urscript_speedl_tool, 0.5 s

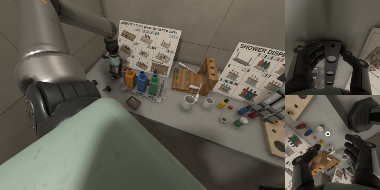R 440 351 189, 0 100 -1, -84 -1 -54, 66, tips 0 -43 145, 23 41 147, 0 41 147, -23 41 147. L -178 583 613, 0 100 0, 36 0 93, 39, tips 0 29 145, 23 -28 146, 0 -28 146, -23 -28 146. Base. Head 45 55. Camera 600, 0 82 57, 100 0 0

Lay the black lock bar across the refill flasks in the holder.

speedl(in_tool([0.000, 0.000, 0.000, 0.00, 0.00, 0.00]), a=5) # right
rq_move(120) # right
set_thumb([0.000, 0.000, 0.000]) # right
set_index([0.000, 0.000, 0.000]) # right
set_middle([0.000, 0.000, 0.000]) # right
set_ring([0.000, 0.000, 0.000]) # right
speedl(in_tool([0.016, 0.010, 0.000, 0.00, 0.00, 0.00]), a=5) # left
rq_move(175) # left
set_thumb([0.000, 0.020, 0.004]) # left
set_index([0.000, -0.010, 0.001]) # left
set_middle([0.000, -0.013, 0.002]) # left
set_ring([0.000, -0.013, 0.002]) # left
set_base([0.000, 0.000, 0.000])
set_head([0.00, 0.00])
